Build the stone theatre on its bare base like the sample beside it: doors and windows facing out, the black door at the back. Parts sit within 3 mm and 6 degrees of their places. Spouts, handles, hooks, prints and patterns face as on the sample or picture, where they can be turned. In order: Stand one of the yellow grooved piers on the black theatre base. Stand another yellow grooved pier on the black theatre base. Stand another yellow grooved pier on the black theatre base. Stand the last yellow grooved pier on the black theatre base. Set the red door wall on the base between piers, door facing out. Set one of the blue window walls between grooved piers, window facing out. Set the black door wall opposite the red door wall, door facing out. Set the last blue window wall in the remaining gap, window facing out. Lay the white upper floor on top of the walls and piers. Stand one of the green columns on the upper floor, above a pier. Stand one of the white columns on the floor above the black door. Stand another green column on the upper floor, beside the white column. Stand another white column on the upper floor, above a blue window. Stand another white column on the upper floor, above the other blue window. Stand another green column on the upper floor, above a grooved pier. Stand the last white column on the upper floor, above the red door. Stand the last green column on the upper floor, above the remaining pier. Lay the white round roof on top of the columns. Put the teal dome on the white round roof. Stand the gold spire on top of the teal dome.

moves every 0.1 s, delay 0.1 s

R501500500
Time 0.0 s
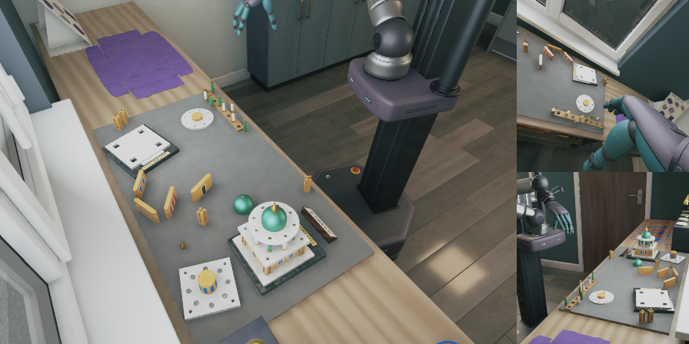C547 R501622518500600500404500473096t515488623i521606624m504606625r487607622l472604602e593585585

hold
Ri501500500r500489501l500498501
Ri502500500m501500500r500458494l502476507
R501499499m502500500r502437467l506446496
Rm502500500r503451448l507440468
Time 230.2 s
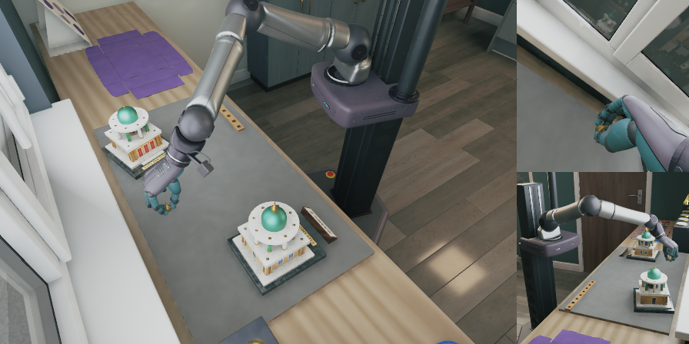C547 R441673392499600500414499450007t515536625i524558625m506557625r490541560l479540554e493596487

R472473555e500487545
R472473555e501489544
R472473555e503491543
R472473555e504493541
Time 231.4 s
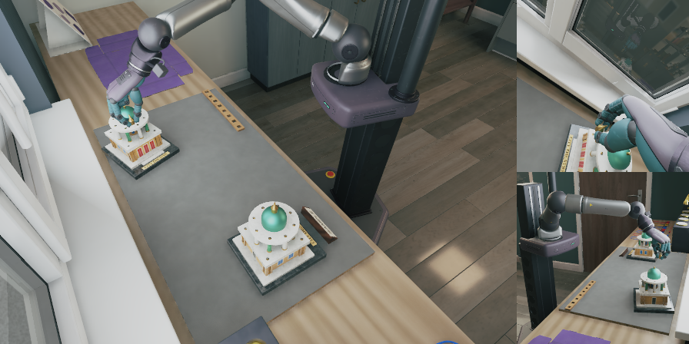C547 R413647444498600500414498449007t515536625i524558625m506556625r490541560l479540554e497590526

R474484551e502510520
R478494543e501511516
R485503530e499512511
R492509518
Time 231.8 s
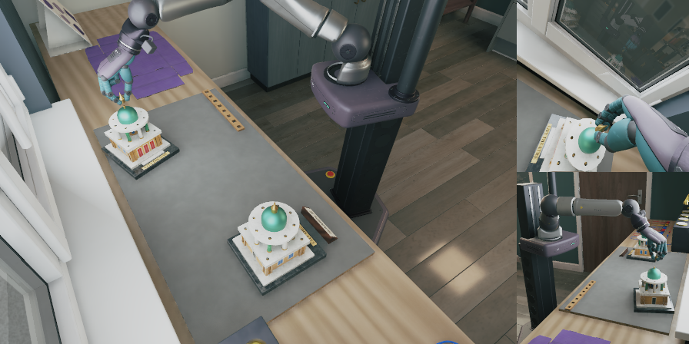C547 R404644460497600500414497449007t515536625i524558625m506556625r490541560l479540554e497593532

R498508507
hold
R501502500
hold
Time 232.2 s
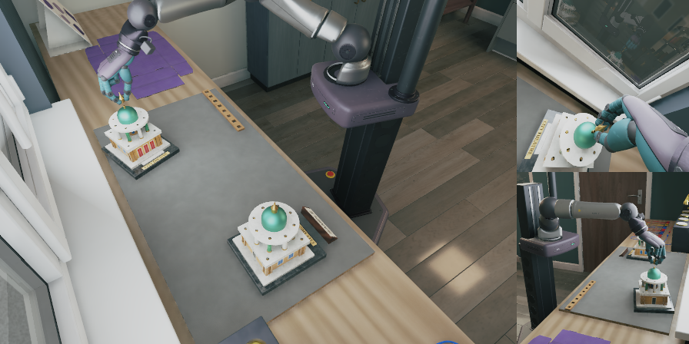C547 R404647461497600500414498449007t515536625i524558625m506556625r490541560l479540554e497595533

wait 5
R502500499
hold
hold
R501499500
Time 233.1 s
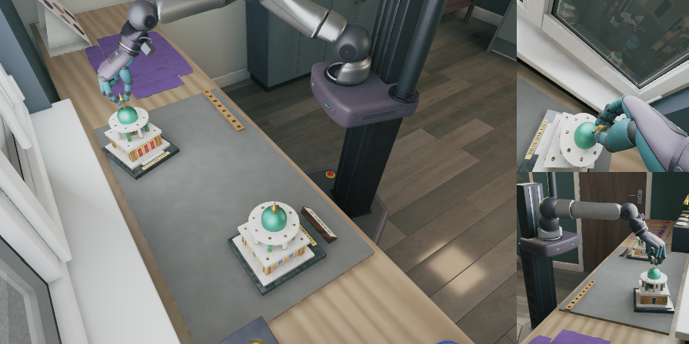C547 R404647461497600500414498449007t515536625i524558625m506556625r490541560l479540554e497595533

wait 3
Rt501505499
hold
hold
R501500501
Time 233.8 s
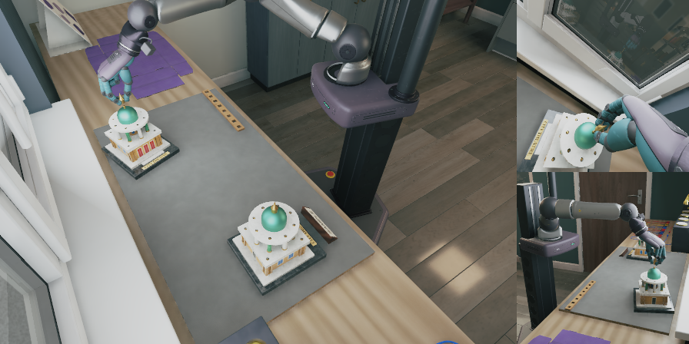C547 R404647461497600500414498449007t516536625i524558625m506556625r490541560l479540554e497595533

R501502501500500501500
R501505501
R502506501499500502500
R502507501
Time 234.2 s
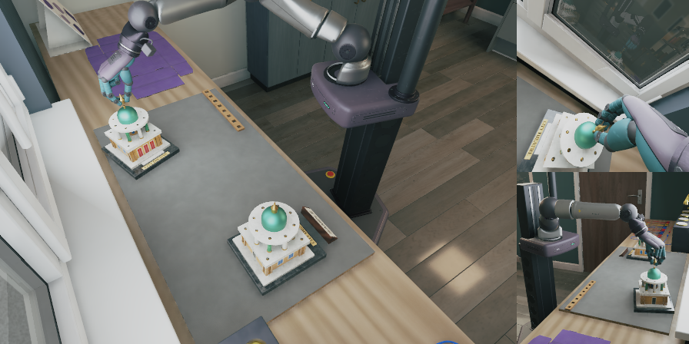C547 R404648461496600500414497449007t516536625i524558625m506556625r490541560l479540554e497595533

R502506501
R501506500
R501506500
R501506500
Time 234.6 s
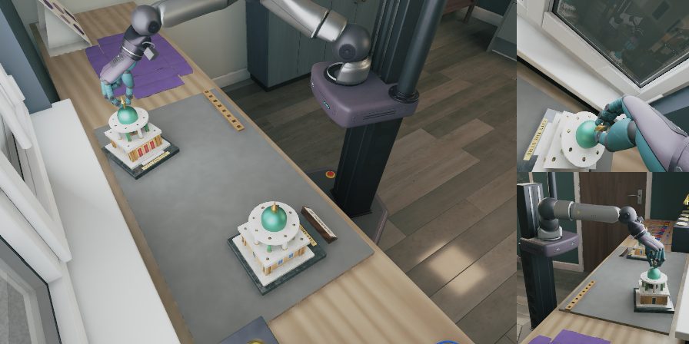C547 R404650461495600499414495449007t516536625i524558625m506556625r490541560l479540554e497596534

R501504500
hold
hold
hold
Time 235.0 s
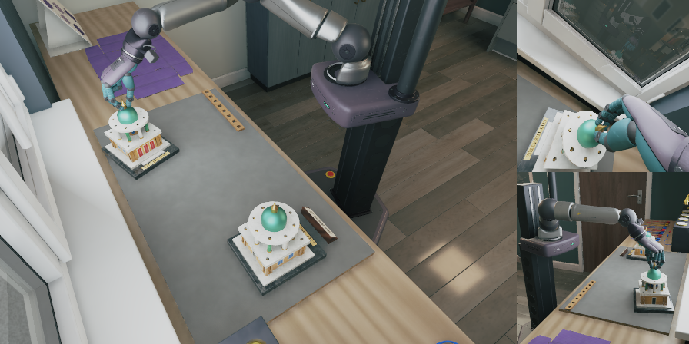C547 R404652461495600499414496449007t516536625i524558625m506556625r490541560l479540554e497596534

Rt500503499i499498500m500498500
Rt500501500i500499500m500499500
Rt500499500i500501500m500501500
R501500500500499500500t500497500i500503500m500503500
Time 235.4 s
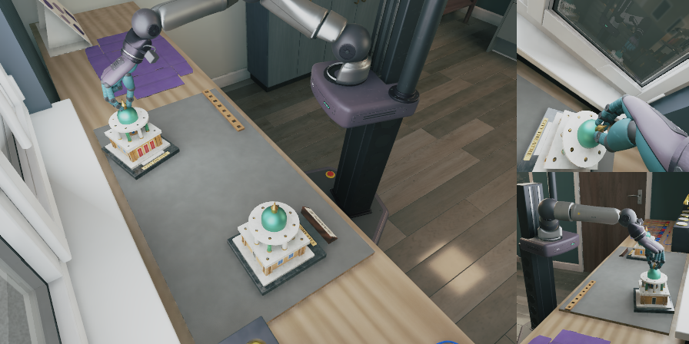C547 R404652461495600499414496449008t516534625i524558625m506557626r490541560l479540554e497596534

Rt500495500i500505500m500505500
R501497500t500484500i500517500m500517500r500500502l500500502
R501484501t500476499i500525500m500523500l500499504
R502469501500501500500t499481499i500518500m500520500l500499504
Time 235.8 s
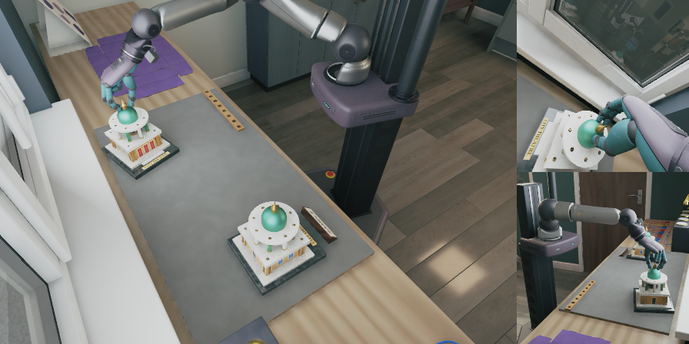C547 R404651461495600499415496448040t516519625i524576626m506573626r490541562l479540556e497596534

R507454502r500500502e507482498
R515449503e512478502
R529456507r500500502l500500501e520474513
R543468510r499500502e528472523
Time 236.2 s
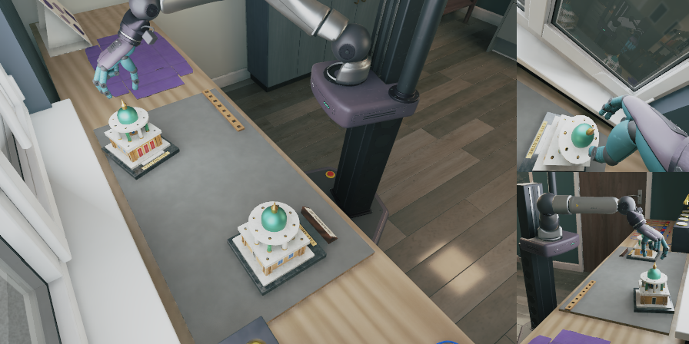C547 R408636462495600499414495449060t515509624i524584625m507584626r490541564l478539559e501589535

R552479513e534472530
R555487513r500499501e536474530
R548492512r500499501e533478524
R538495509e526484518
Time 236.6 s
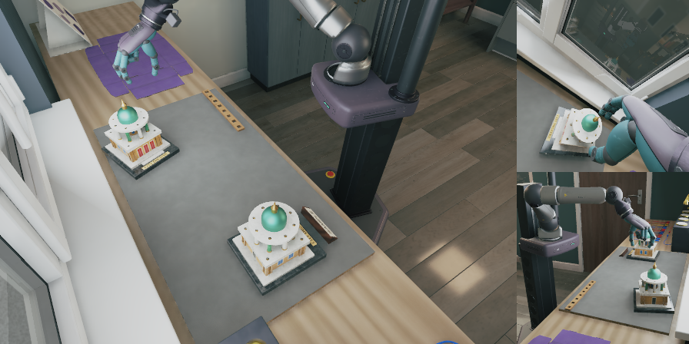C547 R426630467495600499414495449060t515509624i524584625m507584626r490540566l478539559e513579545

R524497506e516491510
Re507496505
hold
hold
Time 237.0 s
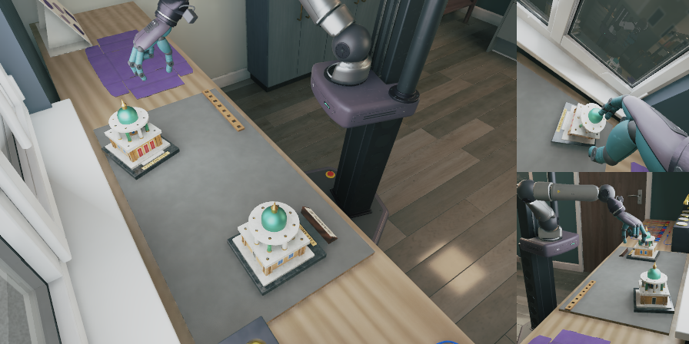C547 R430630468495600499414496449060t515509624i524584625m507584626r490540566l478539559e518577548

hold
hold
hold
hold
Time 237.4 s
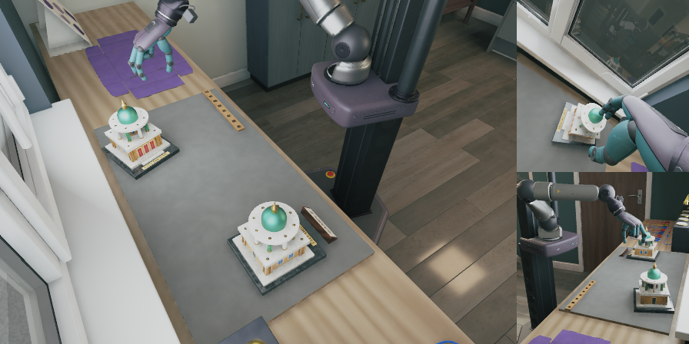C547 R430630468496600499414496449060t515509624i524584625m507584626r490540566l478539559e518577548

hold
hold
hold
hold
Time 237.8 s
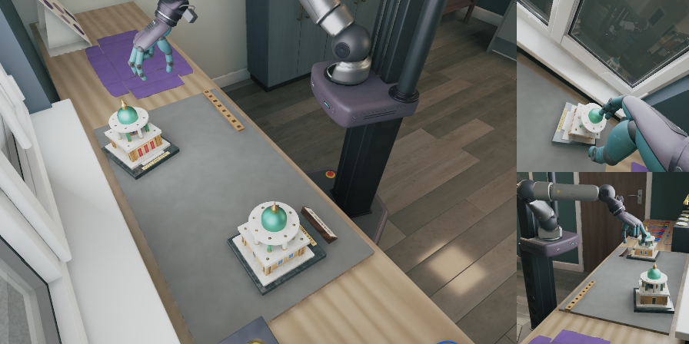C547 R430630468496600499414496449060t515509624i524584625m507584626r490540566l478539559e517577548

done
